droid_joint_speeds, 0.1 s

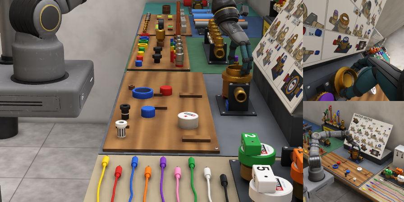R joints -55 68 -78 82 37 59 56, 574 -4 927, 0 2 -100, 37 -93 -2, 57, tips 13 3 105, 21 73 106, 5 73 106. Torso joints 531. Base. Camera 389 -1262 1264, -3 95 -32, 100 3 0

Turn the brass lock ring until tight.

[0.69, -1.54, 1.21, 0.66, 0.07, -1.37, -2.77, 0.25, 0.000, 0.000, 0.000, -0.009, 0.000, 0.000, 0.000, 0.000, 0.000, 0.000, 0.000, 0.000, 0.00]
